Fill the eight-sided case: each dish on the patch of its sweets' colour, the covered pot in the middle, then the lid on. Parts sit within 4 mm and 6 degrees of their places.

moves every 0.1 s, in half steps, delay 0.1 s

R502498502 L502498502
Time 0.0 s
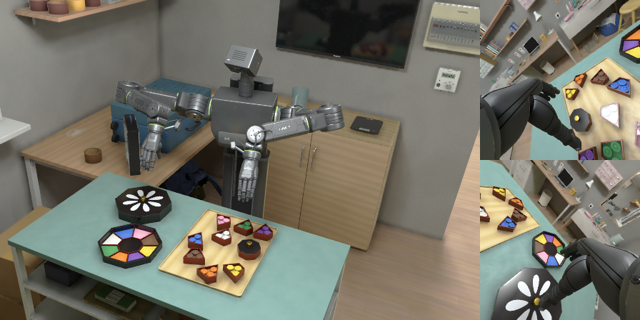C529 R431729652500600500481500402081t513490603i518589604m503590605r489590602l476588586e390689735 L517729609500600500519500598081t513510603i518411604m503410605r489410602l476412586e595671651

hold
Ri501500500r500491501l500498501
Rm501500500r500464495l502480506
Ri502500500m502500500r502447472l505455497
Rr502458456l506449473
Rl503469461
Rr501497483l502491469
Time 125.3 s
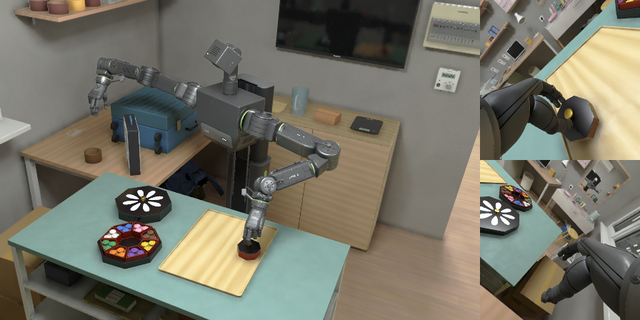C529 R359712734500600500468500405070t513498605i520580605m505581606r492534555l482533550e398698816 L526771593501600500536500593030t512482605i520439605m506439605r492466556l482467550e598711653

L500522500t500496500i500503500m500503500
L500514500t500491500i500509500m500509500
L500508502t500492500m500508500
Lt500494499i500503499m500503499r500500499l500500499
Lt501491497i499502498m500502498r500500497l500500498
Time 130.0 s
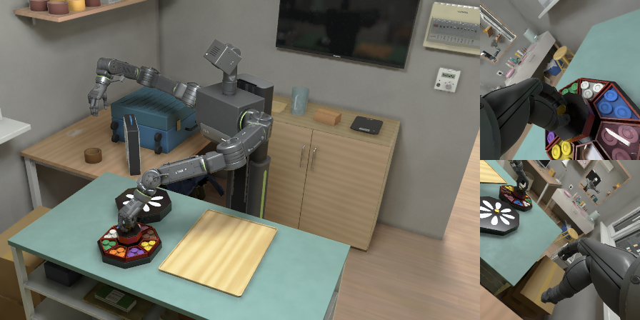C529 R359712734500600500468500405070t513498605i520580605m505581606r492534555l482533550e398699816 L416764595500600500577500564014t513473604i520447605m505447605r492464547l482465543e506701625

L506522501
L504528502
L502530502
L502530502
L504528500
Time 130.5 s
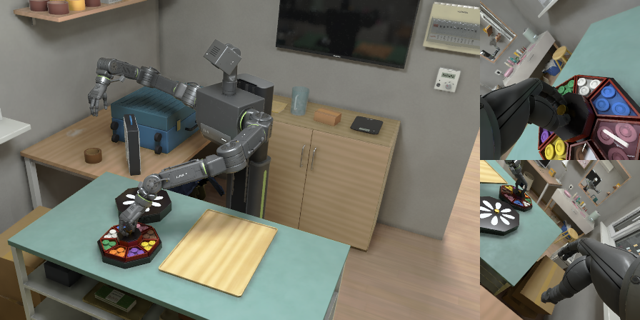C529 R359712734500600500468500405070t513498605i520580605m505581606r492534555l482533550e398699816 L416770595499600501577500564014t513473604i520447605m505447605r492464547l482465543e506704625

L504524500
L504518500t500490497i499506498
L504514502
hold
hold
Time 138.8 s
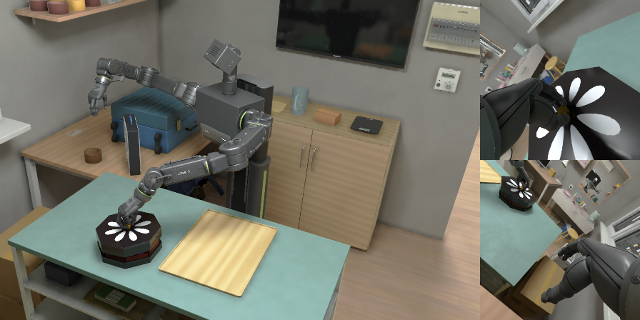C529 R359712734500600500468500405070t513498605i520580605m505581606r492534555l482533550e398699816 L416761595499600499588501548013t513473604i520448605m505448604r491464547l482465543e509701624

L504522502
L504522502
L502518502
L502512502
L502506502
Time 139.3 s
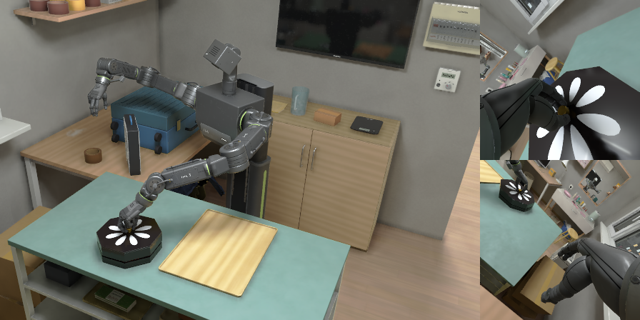C529 R359712734500600500468500405070t513498605i520580605m505581606r492534555l482533550e398699816 L416766595498600498588503548013t513473604i520448605m505448604r491464547l482465543e508703624

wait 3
L504500500t500493498i500504499m500504498
Lt500497500i500501500m500502500
Lt500501500i500499500m500499500
Lt500501500i500498500m500499500
Lt500502500i500498500m500498500
Lt500502500i500497500m500497500
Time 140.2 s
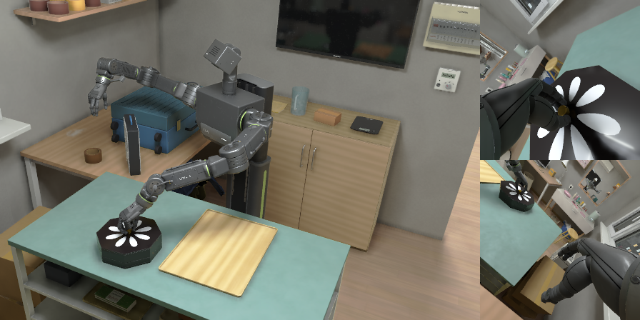C529 R359712734500600500468500405070t513498605i520580605m505581606r492534555l482533550e398699816 L416767595497600498588503548017t512475604i520446605m505446605r491464547l482465543e508704624

Lt500505500i500494500m500494500r500501501l500500501
Lt500505500l500501503
Lt500504500m500496500r500502505l500501502
Lt500503500r500501503l501501504
L504496502r500501506
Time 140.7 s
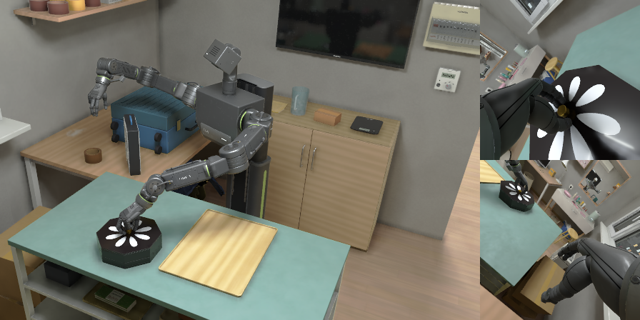C529 R359712734500600500468500405070t513498605i520580605m505581606r492534555l482533550e398699816 L416767595497600498588503548029t512481604i520440605m505440605r491466551l482467546e508704624

L511484507l501501503
L520468516t500503500i500497500m500497500
L535448530t500508500i500492500m500492500l500500502
L551432541t500513500i500487500m500487500r500500501
L564420552t500516500i500484500m500484500e571446486
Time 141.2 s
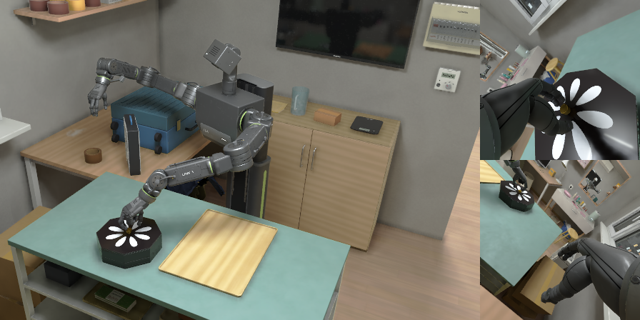C529 R359712734500600500468500405070t513498605i520580605m505581606r492534555l482533550e398699816 L419761598497600498588503548040t512487604i520434605m505434605r491466555l482467550e512700623

L570414557t500513500i500488500m500488500e580442491
L571416559
L564422555
L553436545
L542450534
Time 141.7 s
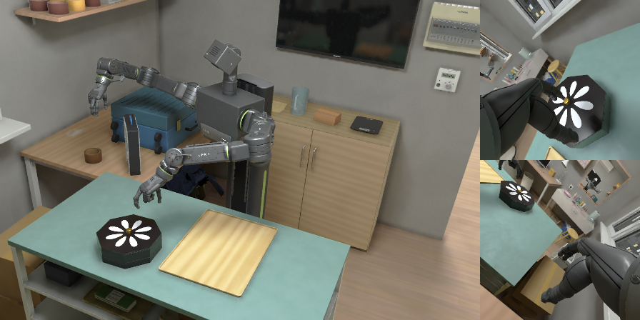C529 R359712734500600500468500405070t513498605i520580605m505581606r492534555l482533550e398699816 L434743610497600498588504548070t512502604i520420606m505420605r491466556l482467550e531688621

L526470519
hold
hold
hold
hold
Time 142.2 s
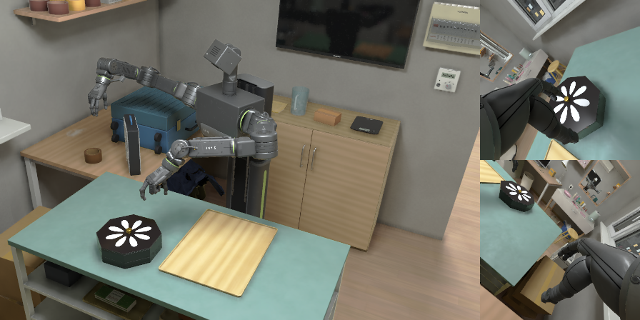C529 R359712734500600500468500405070t513498605i520580605m505581606r492534555l482533550e398699816 L437739613497600498588503548070t512502604i520420606m505420605r491466556l482467550e534687621

hold
hold
hold
hold
hold
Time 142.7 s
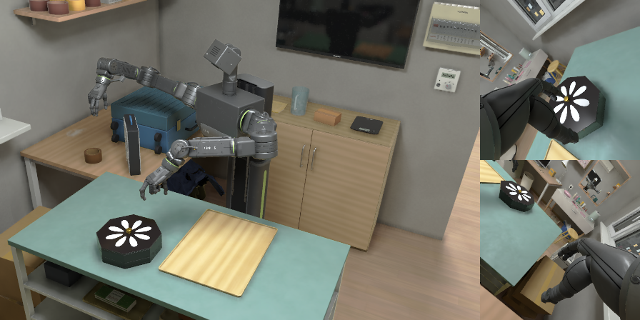C529 R359712734500600500468500405070t513498605i520580605m505581606r492534555l482533550e398699816 L437739613497600498588503548070t512502604i520420606m505420605r491466556l482467550e534687621

done
